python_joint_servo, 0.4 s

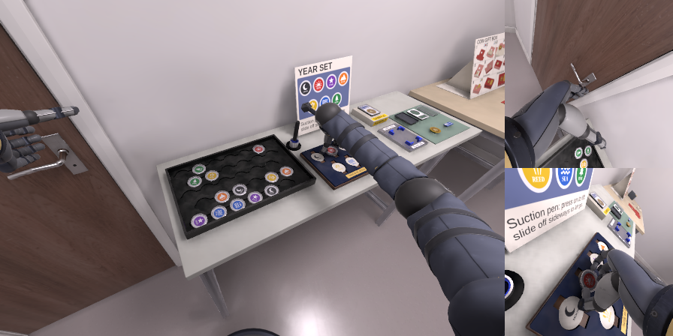R joints 61 29 -52 60 20 -89 80, 695 -363 904, 0 0 -100, 48 -88 0, 26, tips 16 19 107, 16 75 107, 7 44 63, -10 42 56, -22 41 51. L joints 79 74 -51 141 -129 103 -8, 483 321 1213, 89 -26 -37, -10 -91 40, 96, tips 15 12 123, 21 -106 124, 4 -106 125, -13 -107 122, -28 -104 102. Torso joints 712. Camera 131 -8 1425, 69 -7 -72, -10 -99 0
right.servo_j([1.067, 0.508, -0.905, 1.041, 0.354, -1.559, 1.398])
right.gripper.move(0.026)
right.move_thumb(0.016, 0.019, 0.107)
right.move_index(0.016, 0.075, 0.107)
right.move_middle(0.007, 0.044, 0.063)
right.move_ring(-0.010, 0.042, 0.056)
right.move_little(-0.022, 0.041, 0.051)
left.servo_j([1.383, 1.296, -0.897, 2.469, -2.245, 1.800, -0.142])
left.gripper.move(0.096)
left.move_thumb(0.015, 0.012, 0.123)
left.move_index(0.021, -0.106, 0.124)
left.move_middle(0.004, -0.106, 0.125)
left.move_ring(-0.013, -0.107, 0.122)
left.move_little(-0.028, -0.104, 0.102)
torso.move(0.712)

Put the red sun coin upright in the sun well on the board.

right.servo_j([1.098, 0.448, -0.894, 0.944, 0.317, -1.622, 1.494])
right.gripper.move(0.011)
right.move_thumb(0.016, 0.024, 0.106)
right.move_index(0.017, 0.068, 0.105)
right.move_middle(0.007, 0.045, 0.063)
right.move_little(-0.021, 0.041, 0.051)
left.servo_j([1.384, 1.295, -0.897, 2.470, -2.245, 1.802, -0.142])
